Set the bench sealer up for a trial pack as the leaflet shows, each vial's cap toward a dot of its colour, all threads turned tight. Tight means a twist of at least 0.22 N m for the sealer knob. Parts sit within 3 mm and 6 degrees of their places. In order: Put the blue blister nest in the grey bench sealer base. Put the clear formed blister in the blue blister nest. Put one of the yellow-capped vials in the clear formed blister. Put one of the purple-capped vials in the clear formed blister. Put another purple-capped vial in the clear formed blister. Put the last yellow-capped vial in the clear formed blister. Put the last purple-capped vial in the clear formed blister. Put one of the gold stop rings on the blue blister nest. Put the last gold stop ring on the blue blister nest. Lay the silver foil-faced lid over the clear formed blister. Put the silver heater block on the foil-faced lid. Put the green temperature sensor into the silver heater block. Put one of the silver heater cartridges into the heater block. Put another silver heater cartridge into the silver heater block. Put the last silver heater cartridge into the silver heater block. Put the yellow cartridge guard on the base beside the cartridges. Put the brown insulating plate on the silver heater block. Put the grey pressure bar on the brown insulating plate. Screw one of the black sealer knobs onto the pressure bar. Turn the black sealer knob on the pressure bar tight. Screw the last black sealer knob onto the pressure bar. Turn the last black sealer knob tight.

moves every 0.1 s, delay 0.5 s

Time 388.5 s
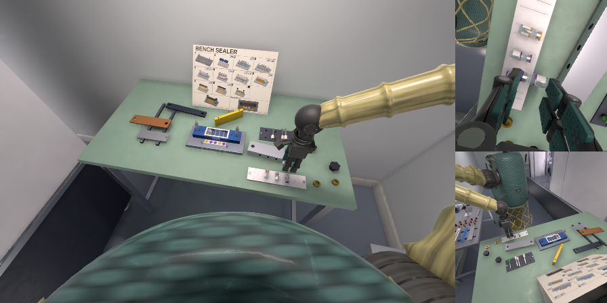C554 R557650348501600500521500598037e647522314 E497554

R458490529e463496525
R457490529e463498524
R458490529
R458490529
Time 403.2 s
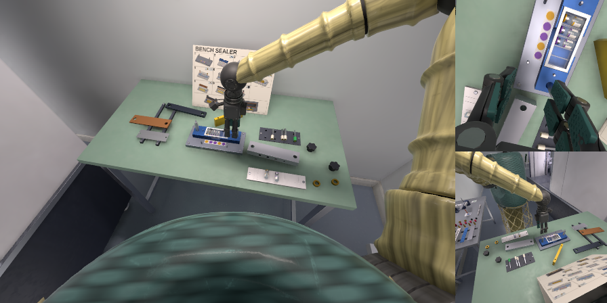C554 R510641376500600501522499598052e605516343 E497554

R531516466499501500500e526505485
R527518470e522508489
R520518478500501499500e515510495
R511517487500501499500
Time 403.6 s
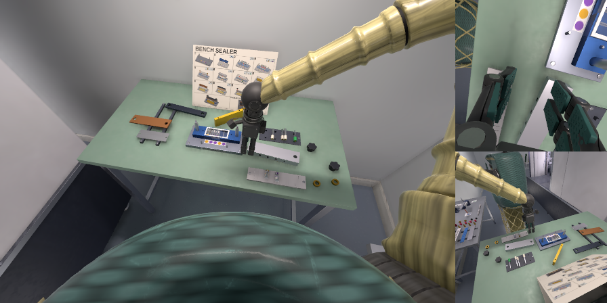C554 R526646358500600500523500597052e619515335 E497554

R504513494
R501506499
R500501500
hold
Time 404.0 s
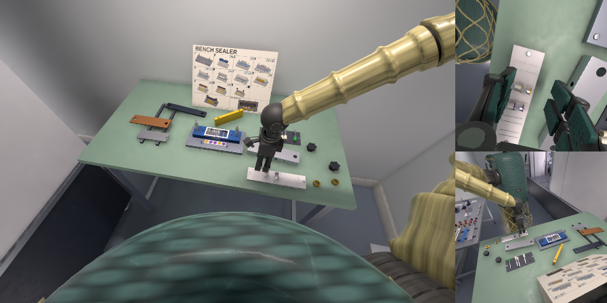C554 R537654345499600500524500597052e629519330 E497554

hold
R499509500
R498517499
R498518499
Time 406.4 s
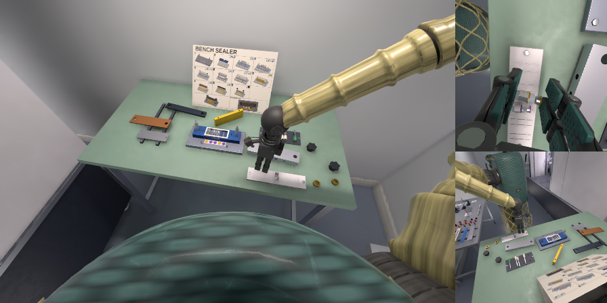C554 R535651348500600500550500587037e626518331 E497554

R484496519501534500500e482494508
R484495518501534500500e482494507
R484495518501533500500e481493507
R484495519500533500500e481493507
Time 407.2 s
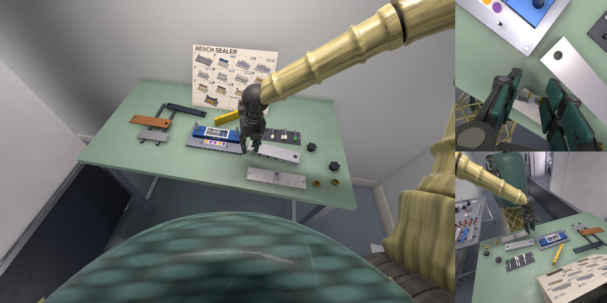C554 R521646364501600500600499503037e611512338 E497554

R484495519500533500500e477492504
R484495519501533500500e478493504
R484496518501533500500e477493504
R485495518501534500500e476492503
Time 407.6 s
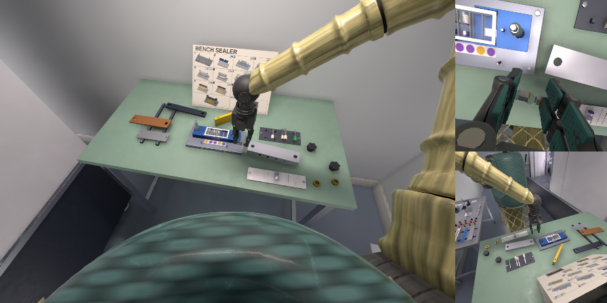C554 R515644373501600500589499454037e601509341 E497554

R485496519500534500500e475492503
R485497519500533500500e474493503
R485501517501531500500e473496504
R485506516501529500500e473499505
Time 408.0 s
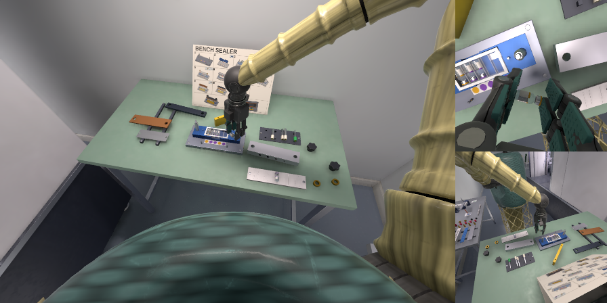C554 R508642381500600500555499416037e591506343 E497554

R488517513500524500500e469502507
R492526510500518500500e461500506
R495525505501510500500e462497503
R498518502e471497500
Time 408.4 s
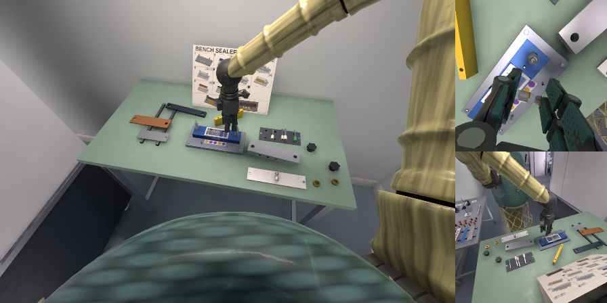C554 R502641389500600499508499400037e580504345 E497554

R500509499e484498499
Re495499499
hold
R500500500
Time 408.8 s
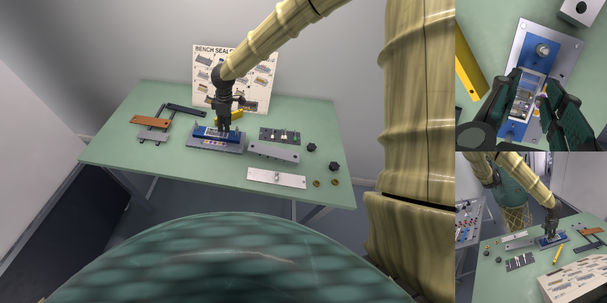C554 R498650394500600499480499402037e565504347 E497554

hold
R499503500500501501500e494498500
R499506500501501501500e488497499
R499507500e486498499
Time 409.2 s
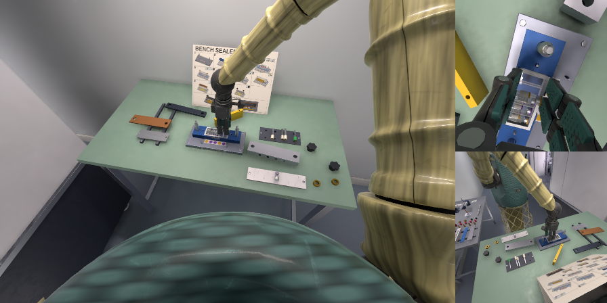C554 R498652394500600500480500402037e561503347 E497554

R499508500e486500500
R500509500e487501500
R500508500e489501500
R500505500
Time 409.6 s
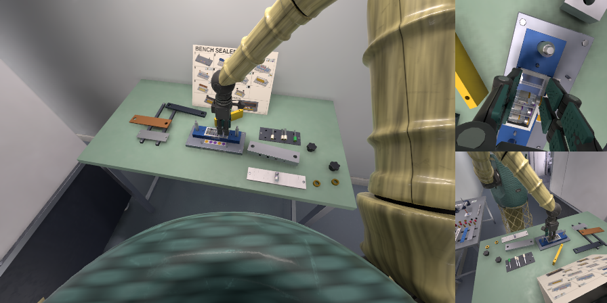C554 R498654394499600500480500402037e558503347 E497554

hold
hold
hold
R500499500500500500512
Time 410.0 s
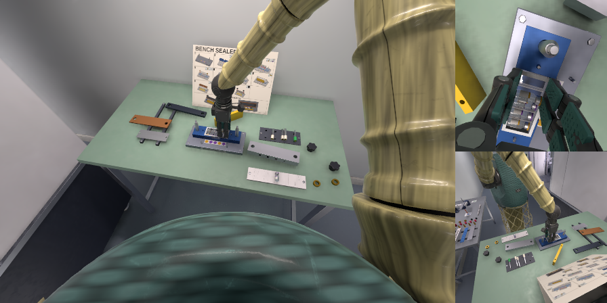C554 R498657394499600501480501402037e553503347 E497554

hold
hold
hold
R500494499500500500503
R500484499e494485490
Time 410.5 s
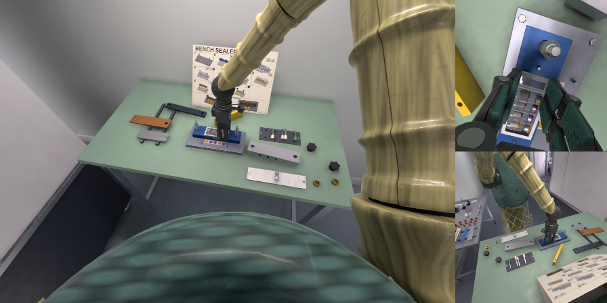C554 R498658394500600501480501402038e552503348 E497554

R502472498e497476484
R505461494e509471480
R515460486e521469477
R527469476e526470475
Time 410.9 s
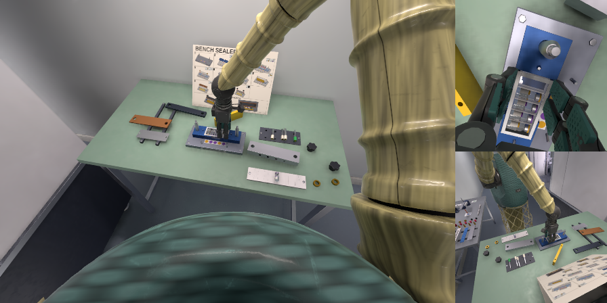C554 R498658394500600501480501402052e553503347 E497554

R534483468500499500500e526475477
R537497465e519480481
R539507464e505481482
R540511464e500484484
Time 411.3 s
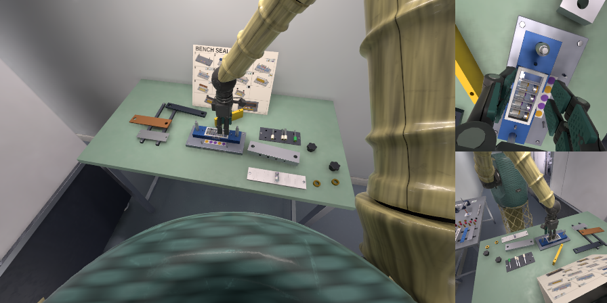C554 R500644392499600501480501402052e556491339 E497554

R539510464499499499500e505488487
R539510463e508490489
R540511463e507492490
R539511464500499500500e504493491
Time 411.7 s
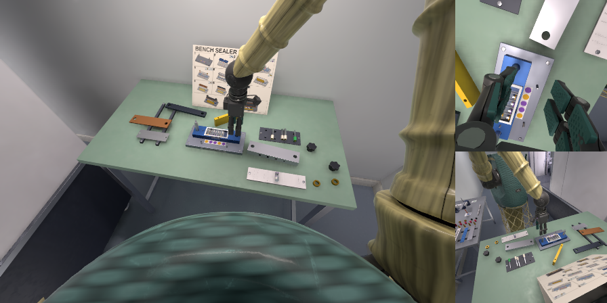C554 R514639378499600502480502402052e562481329 E497554

R538511464e501494494
R537511465
R534513468
R530516472499499499500
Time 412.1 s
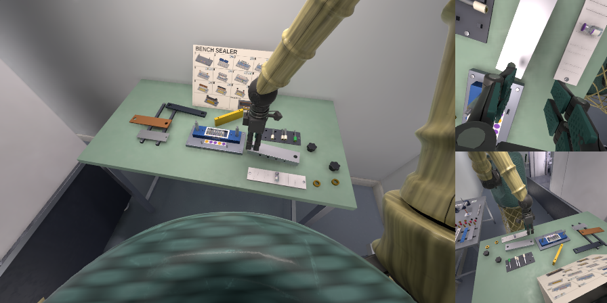C554 R531644362499600501481501402052e565476324 E497554

R522517480
R512517489
R505513495
R501506498
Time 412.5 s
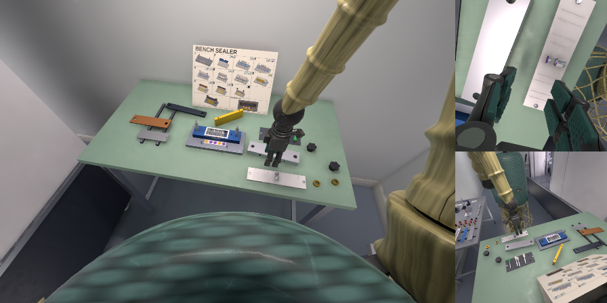C554 R548649347499600502482501402052e564474323 E497554

hold
hold
hold
R499509500
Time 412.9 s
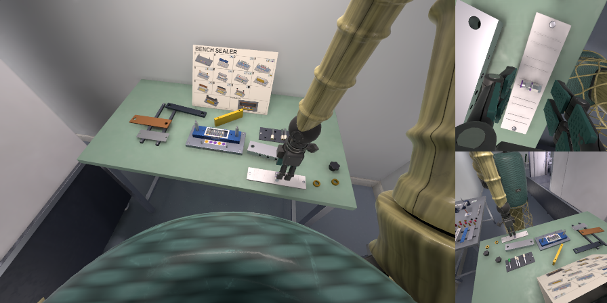C554 R556656339499600501483501401052e557479328 E497554

R498517499501501500500
R498518499
R499514500
R500508499
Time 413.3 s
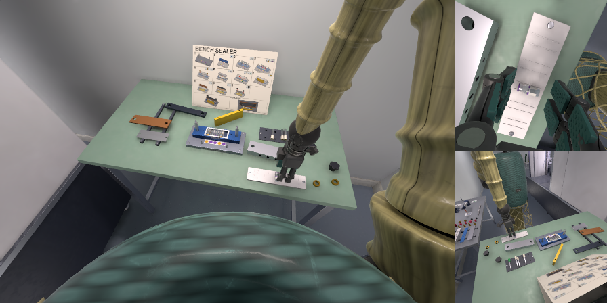C554 R556657339499600501483501401052e556479328 E497554

hold
hold
R500500500
R500500500500500499480
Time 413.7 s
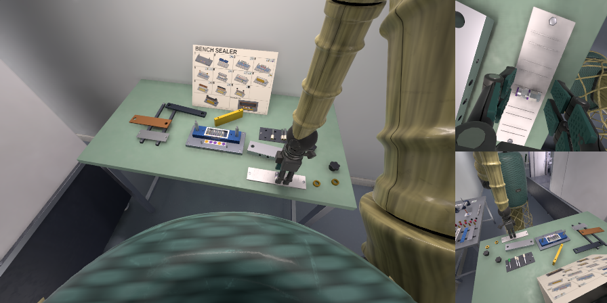C554 R556663339499600501482501402052e548486334 E497554

hold
R500499500500500500500
hold
R500498500
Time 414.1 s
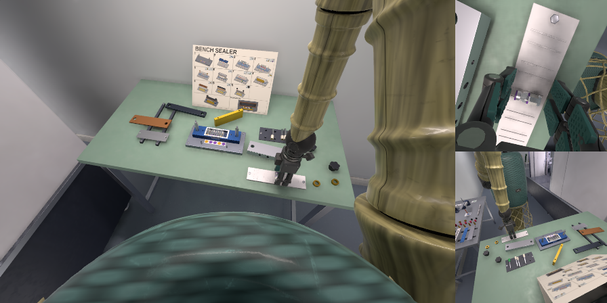C554 R555665339499600502482501402052e547487335 E497554

R499490501500498500494
R496480503500495500500
R489474508500486500500
R483475514500475500500e537479479
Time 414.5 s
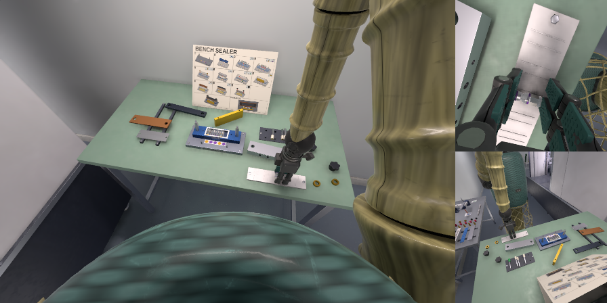C554 R556665339500600502482502402037e547487335 E497554

R479481520500469499500
R477487522500467500500
R476490522500466500500
R477491521500466500500e543511504
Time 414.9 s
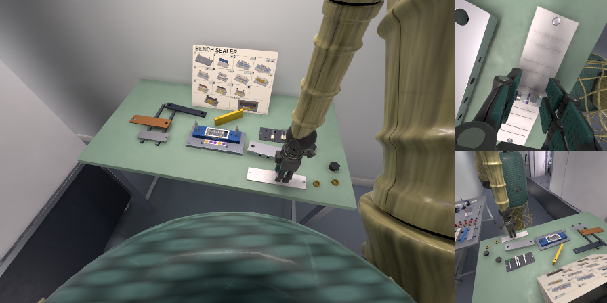C554 R555659340500600502488502401037e553480329 E497554

R476492521500466500500e542515507
R477492522500466500500e535517508
R477493521500466500500e529518509
R476492521501465500500e525518510
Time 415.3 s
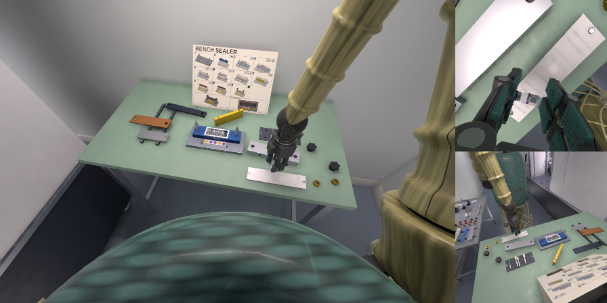C554 R545651348500600501534501406037e570477325 E497554

R476492521501465500500e520519511
R476492521500466500500
R476493521500466500500
R476492521500466500500e510519512
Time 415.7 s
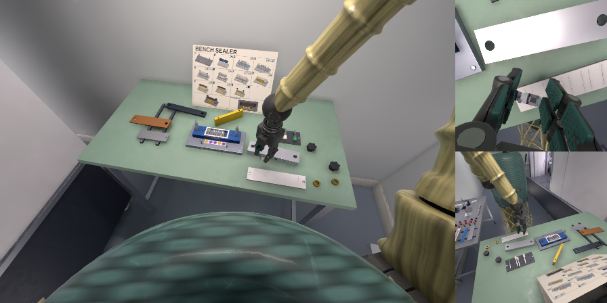C554 R535647358500600501576501436037e585485328 E497554

R476492520500466500500e509520512
R477492520500466500500e506519513
R477492521501466500500e503518513
R476492522501465500500e500518513
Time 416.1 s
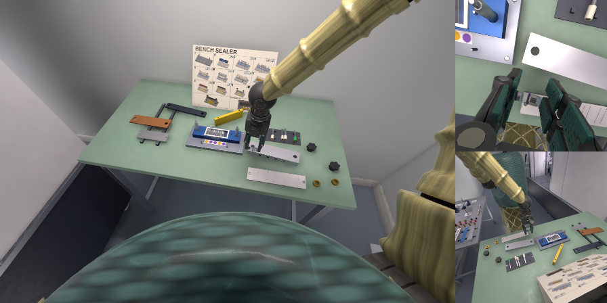C554 R525644367500600502598500483037e592493333 E497554

R476492521500465500500e498519513
R476492521500466500500e497518512
R476494521500466501500e495518513
R477497519500467500500e493519514
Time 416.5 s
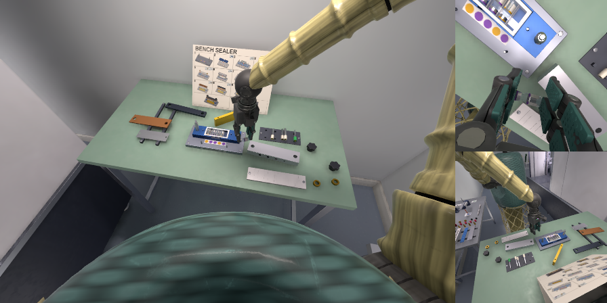C554 R515641376500600501594500533037e594501339 E497554

R479507518501469500500e490522515
R481518516501473500500e488524516
R487527512500481500500e489523515
R492530507500489500500e490521513
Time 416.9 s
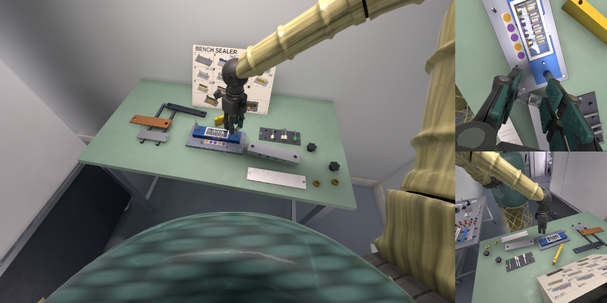C554 R505637386499600501565499576037e593509345 E497554

R497528502e493516509
R499520500501499501500e494511506
R500510500e499504502
R500503499e500502501
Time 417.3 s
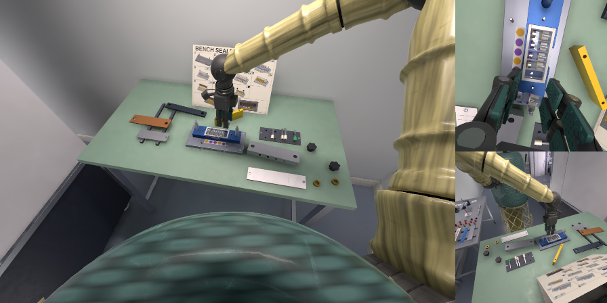C554 R497642393499600501527499596037e588519352 E497554

hold
hold
R500502500499500499500
R500505500499500498500
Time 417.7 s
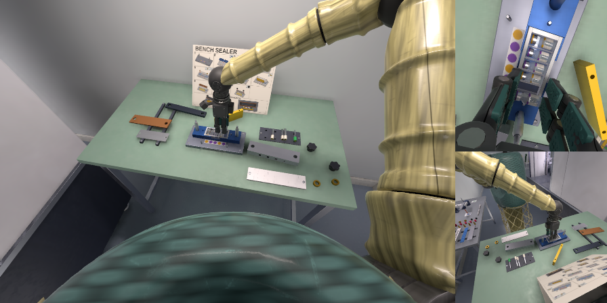C554 R496652395499600501521499598037e586525354 E497554

R500508500
R500509500
R500509499
R499508500
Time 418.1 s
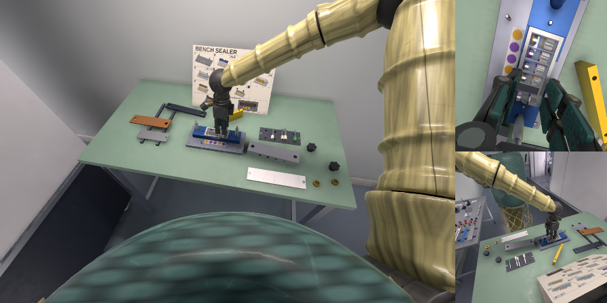C554 R496653395499600501521499598037e586525355 E497554

R499505500
hold
R500500499
R500500499499500500500
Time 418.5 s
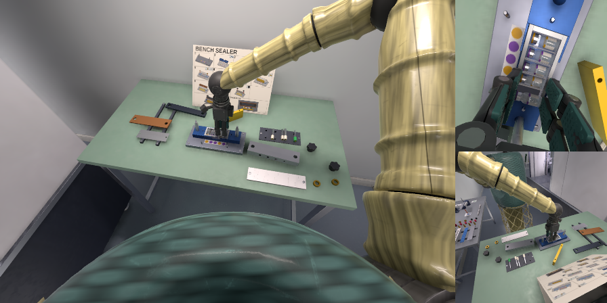C554 R496656394501600500521500598037e584527356 E497554

hold
hold
R500500500500500500512
hold
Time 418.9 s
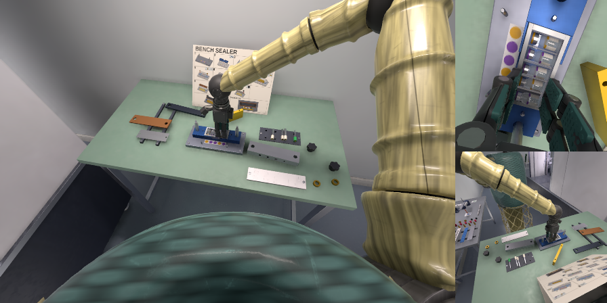C554 R496658394500600500521500598037e583527356 E497554

hold
hold
R499498500
R499489499e504496497
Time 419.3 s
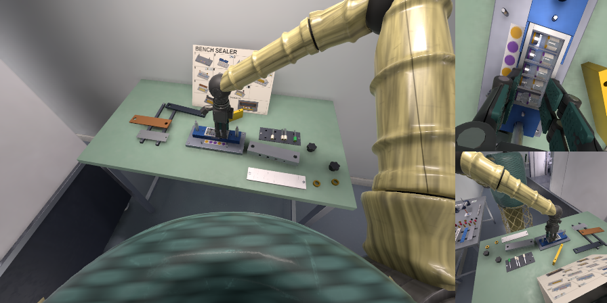C554 R496658394500600499521501598037e583528356 E497554

R501478499e508489494
R505466497e513481489
R511459494e519476485
R522463486e529476480
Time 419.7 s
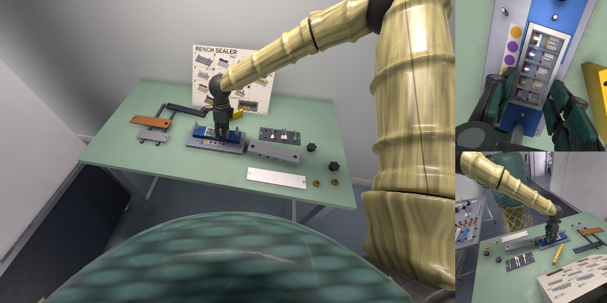C554 R496658394500600499521501598049e583528356 E497554

R534473479e537479477
R542489474e542486477
R546500472500500500495e542493478
R546507472e541497479
